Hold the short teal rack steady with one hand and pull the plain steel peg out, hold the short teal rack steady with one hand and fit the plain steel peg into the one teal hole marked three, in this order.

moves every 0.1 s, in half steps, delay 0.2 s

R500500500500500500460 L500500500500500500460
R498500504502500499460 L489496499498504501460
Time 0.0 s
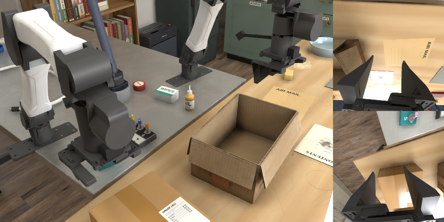C533 R458618379501600500577500564075 L571618476499600500576501565075

R495500512505500496460 L473488496496512501460
R491498523509500492460 L450480493492520499474
R489498530512502490465 L427474488489528499500
R487500537514502488500 L406472482486534502500
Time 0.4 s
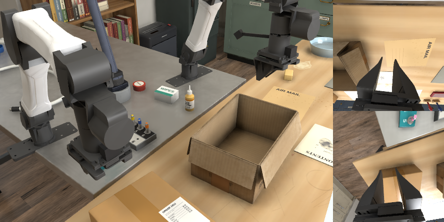C533 R457619382503600503577496564014 L567616475499600498580502560023

R483500543516502484500 L391472476484540503500
R480502545516502484500 L380476472484542503500
R482504547516502484500 L372482469484540500500
R482504547516500484500 L371488467484538500500
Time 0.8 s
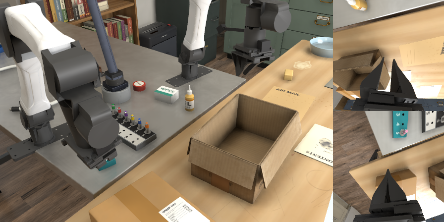C533 R454619389511599513577483561000 L547612471497599489592507538023

R480504548517500483500 L371490464486538502500
R482506547517502483500 L374494462486538502500
R482506547518502485500 L376496458486536502500
R483506545518502485500 L377498459486536502500
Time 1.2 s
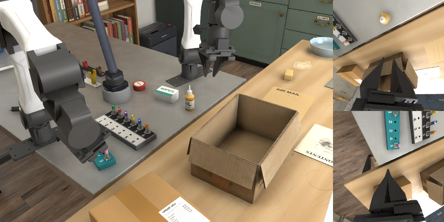C533 R450620398520595524576469558000 L524610464492598481599510512023

R483506545517502483500 L374502459486536502500
R483506543516502484500 L376506461486538502500
R483508543516502484500 L377508457486538502500
R487510540516502484500 L379512455486538502500
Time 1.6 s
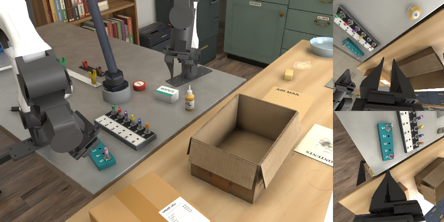C533 R446621407529589534573456552000 L500610457486596474598511487023

R488510539517502483500 L378516454484538500500
R488510536517502483500 L382522453483540501500
R490510532517502483500 L385526450483542501500
R493512529516502484500 L394528451483542501500
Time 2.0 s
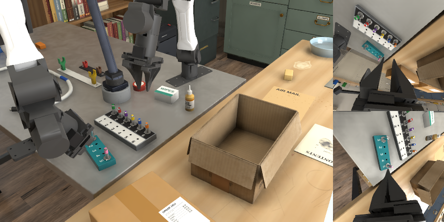C533 R443622415538581544569444545000 L477613449478593470592510461023

R495514528516502484500 L399530454483542501500
R495514525516502484500 L411528460484542500500
R497512521516502484500 L424528465484540500500
R500512516514502486500 L438526473486534502500
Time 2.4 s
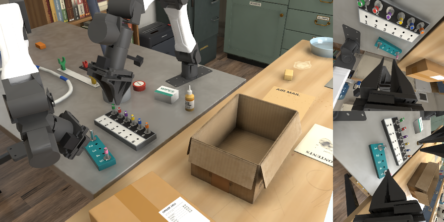C533 R442625420545572552564433538000 L459618440469589468578505438023

R502514514511502488500 L449524477490528503500
R502514512 L459522482494518502500
R502516509 L469524484
R504512505500500497500 L480518488
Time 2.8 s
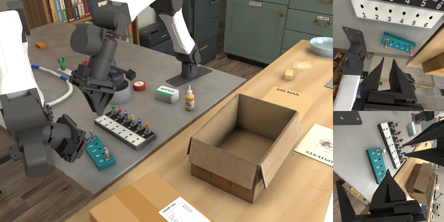C533 R441627423550565556560426532000 L450622437463587468566501425023

L488510495
R503502500
hold
hold
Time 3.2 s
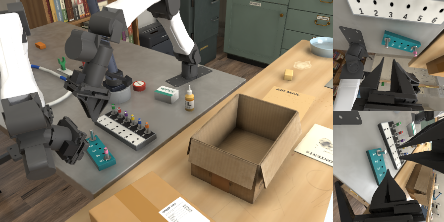C533 R441629424551565557559426532000 L447625435462587468565500424023

R501504504501502502500 L494506500
R499508511504504507500 L490510501
R500512518504506515500 L488518502502500499500
R501516523505508519500 L488522502
R498520523505510522500 L490526501502500499500
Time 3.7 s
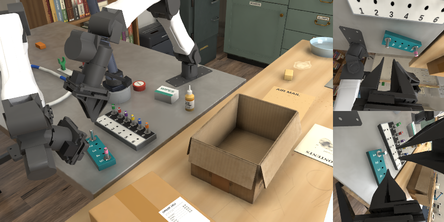C533 R441629426550565557562427530000 L446626435462587468565500424023

R498524520506510523500 L493528498502500499500
R497528515505508522500 L495530497
R497532513504508520500 L496530498
R498536510503506516500 L496528498
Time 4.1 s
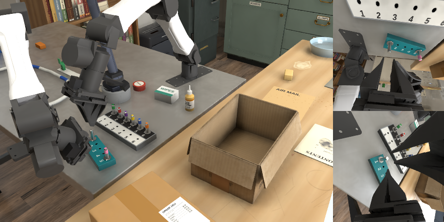C533 R441633430544569557573435523000 L444630436463588470564501423023

R500538506 L496528498500498500500
R501534502 L497524497
R500528500 L499522498
R496526493493498501500 L499518498
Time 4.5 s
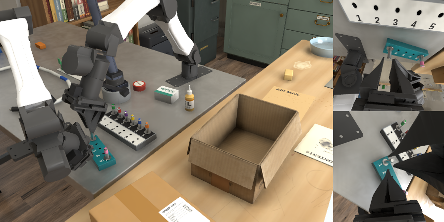C533 R441639431540572557578441519000 L444635436463588470564501423023

R495532481486494502500 L500514497500500500477
R494538468477490504500
R493552454466488503500
R490566438456484503500
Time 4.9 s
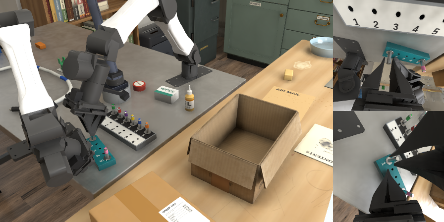C533 R441643431540573556578441520000 L444638436463588470564501423009

R487580419446482504500
R486584412441480505500
hold
hold
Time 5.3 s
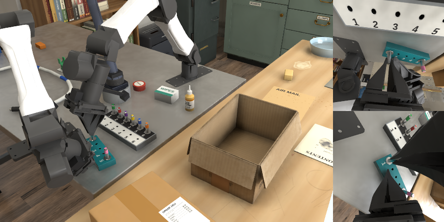C533 R441644430539573556579442520000 L444638436463588470564501423009

L498498494498500501500
L495490491495500504500
L492482491
L492478491494502505500
L492476491495500504500
L495476494
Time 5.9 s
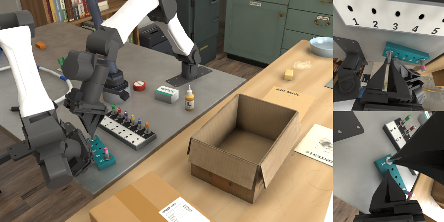C533 R441644430539573556579442520000 L444637435463588470564501424009

L499474496498500501500
L502478496500500500500
L510478487
L516484476500502500500
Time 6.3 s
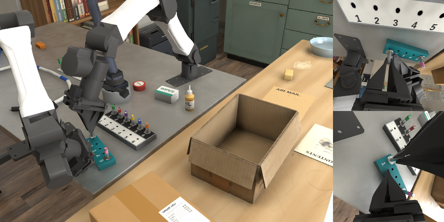C533 R441644430539573556579442520000 L444633435463588470565501424009

L520490465
L520496462
L517500465
L514504470
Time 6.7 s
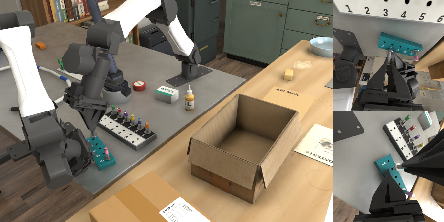C533 R441644430539573557579442520000 L447631429463588469564501423009

L510510478
L508512488
L503512495
L499508498
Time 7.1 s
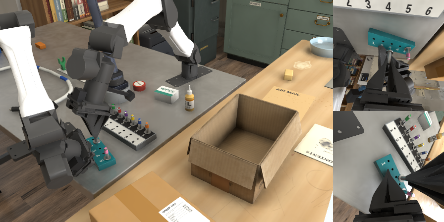C533 R441644430539573557579442520000 L450632425463588470564501424009

hold
hold
hold
L499504498
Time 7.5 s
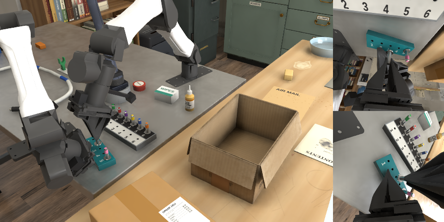C533 R441644430539572557579442520000 L450633425463588470564501424009

L500506500
L500508500
L500506500
L499506498
L499510498
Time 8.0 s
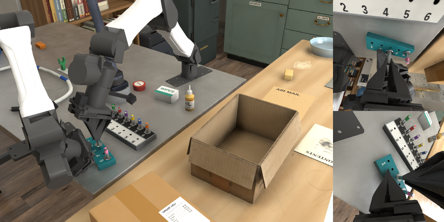C533 R441644430539572557579442520000 L450634425463588470564501423009

hold
hold
L506512508503502497500
L514514514506500495500
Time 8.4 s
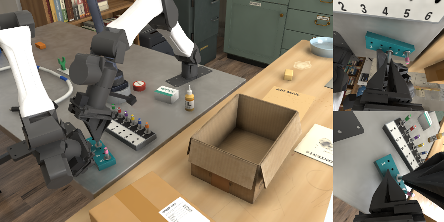C533 R441644430539572557579442520000 L450635425463588469564501423009

L520516517509500492500
L524518522511500491500
L525518526
L525518526
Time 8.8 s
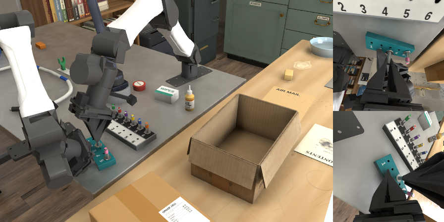C533 R441644430539572557579442520000 L451635425463587469564500423009

L517516520509500492500
L509514514508500494500
L505514509505500496500
L504512505503500497500
L503512503
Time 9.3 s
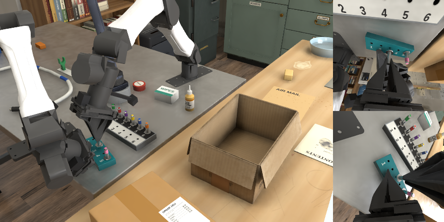C533 R441644430539572557579442520000 L451635425461587469564501423009

L503512503503500497500
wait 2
L510516512506500495500
L517520520509498492500
L519522526514498491500
L521524532515498490500
L521524535
L523524533517498489500
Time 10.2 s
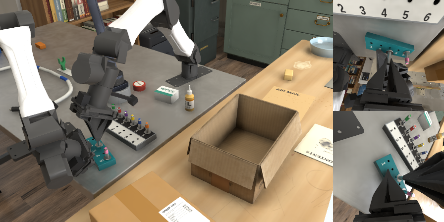C533 R441644430539572557579442520000 L451635425462587469564501423009

L517522527514500491500
L513518518510500494500
L509518511506500495500
L504516505505500496500
L504516505503500497500
hold
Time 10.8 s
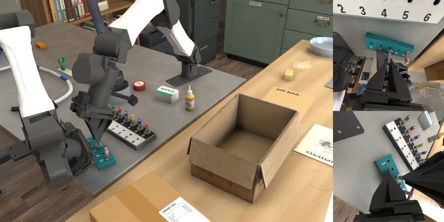C533 R441644430539572557579442520000 L451635425461587468564500423009

hold
L517522520512500493500
L525528533517498489500
L529530544521498488500
L534534553524498485500
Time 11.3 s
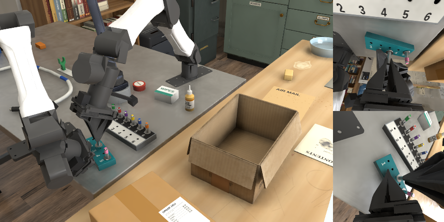C533 R441644430539572557579442520000 L451635425461586468564500423009

L535534554526498484500
L535534554
L526530541521498488500
L516520526514500491500
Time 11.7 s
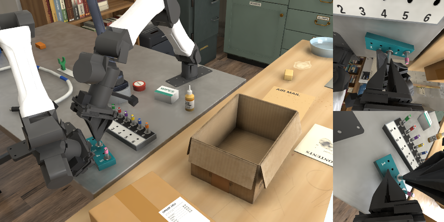C533 R441644430539572557579442520000 L452635426462587469564500423009

L510514515509500495500
L506512510505500496500
L505512509505500496500
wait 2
L505514506
L505518509509502495500
L511530517512502493500
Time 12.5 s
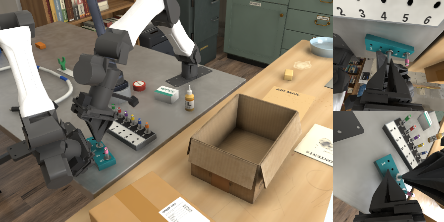C533 R441644430539572557579442520000 L451636426461586468564500423009

L517540527517500489500
L529552541523500484500
L538562554529498478500
L538560557530498480500
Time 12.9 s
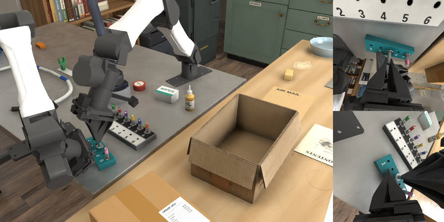C533 R441644430539572557579442520000 L451637426462588470563501423009

hold
hold
hold
L524530535518500487500
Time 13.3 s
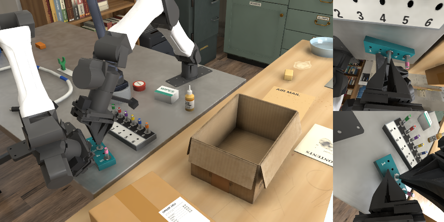C533 R441644430539572557579442520000 L451639426463588471563501423009

L511514519509500492514
L506506510506500495500
R486580415 L507502505503500497500
R488568432450482503500 L504496502
R490552451463486502500 L503496503
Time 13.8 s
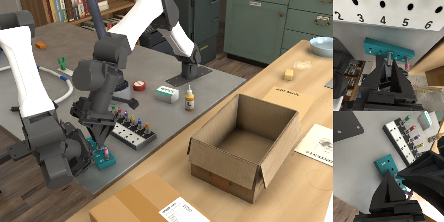C533 R441644430539572557579442520000 L451639426462588471563502422023

R491536468474490501500 L504488502
R496520483484494500500 L504478502
R496508493492496499500 L504464499499500498500
R498498501497500500500 L507456499
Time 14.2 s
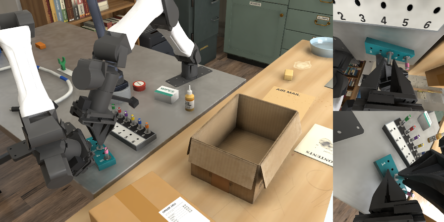C533 R441643431540572557579441519000 L451637426462588472563502422023

R496488498500500500500 L511450501
R494476492 L517450501
R489462481 L527454504
R483450473 L535460507
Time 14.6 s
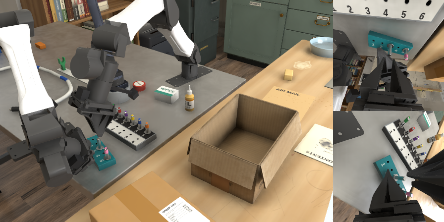C533 R441640431540571558578441518000 L453628426463588471563501423023

R475446464 L540468511
R468444456 L540476511
R466454456 L537484510
R469464460 L533490509
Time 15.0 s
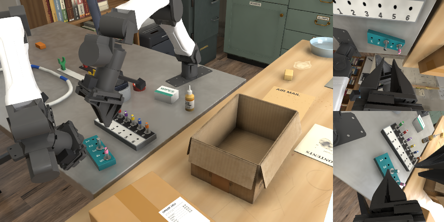C533 R437631424540572557578441519000 L460622427463588471564501423023

R473476468498500501500 L528494508
R479484475 L519494507
R486490486 L511496504
hold
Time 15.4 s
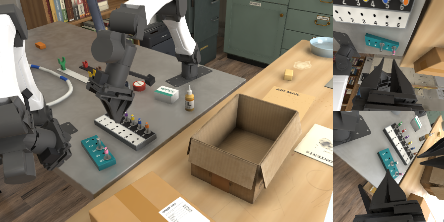C533 R432626417540572556579441519000 L465621428463588471563501423023

hold
hold
hold
hold
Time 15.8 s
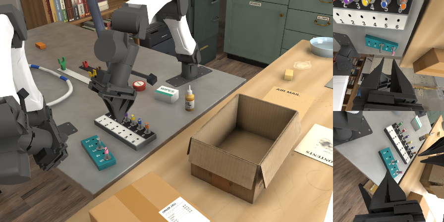C533 R431625417540572556579441519000 L466621429464589471564501423023

hold
hold
hold
hold
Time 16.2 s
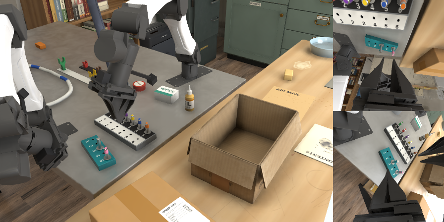C533 R431625417540572556579441519000 L466621429464589471564501423023

hold
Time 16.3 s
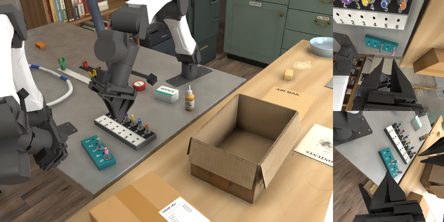C533 R431625417540572556579441519000 L466621429464589471564501423023

hold
hold
hold
hold
hold
hold
hold
hold
hold
hold
R498500501
done
